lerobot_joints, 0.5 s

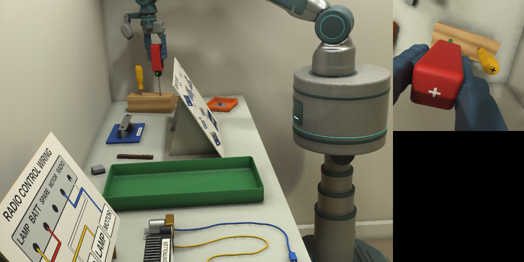R joints 23 58 49 1 74 80, 707 -284 228, -2 2 -100, 97 -23 -2, 41. Torso joints 246. Base. Camera 548 1839 657, 0 -94 -34, -100 2 -5
{"j1.pos": 23.0, "j2.pos": 58.0, "j3.pos": 49.4, "j4.pos": 0.8, "j5.pos": 73.7, "j6.pos": 79.9, "grip.pos": 46, "t1.pos": 246.3, "forward.pos": 0.0, "left.pos": 0.0, "turn_left.pos": 0.0}

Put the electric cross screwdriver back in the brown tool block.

{"j1.pos": 23.0, "j2.pos": 60.8, "j3.pos": 51.6, "j4.pos": 0.8, "j5.pos": 68.8, "j6.pos": 79.9, "grip.pos": 35, "t1.pos": 246.4, "forward.pos": 0.0, "left.pos": -0.1, "turn_left.pos": 0.0}
